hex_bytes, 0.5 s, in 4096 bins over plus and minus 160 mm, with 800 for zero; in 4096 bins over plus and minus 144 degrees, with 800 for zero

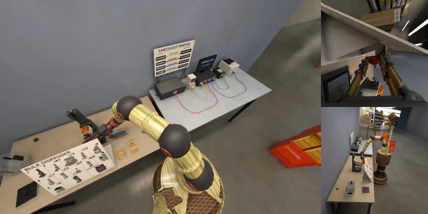R -519 795 232, -74 25 -62, -24 -97 -11, 34. Base. Camera 1717, 0 82 58, 100 -1 0

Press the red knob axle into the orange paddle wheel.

7638067D9800800800FF2800800800
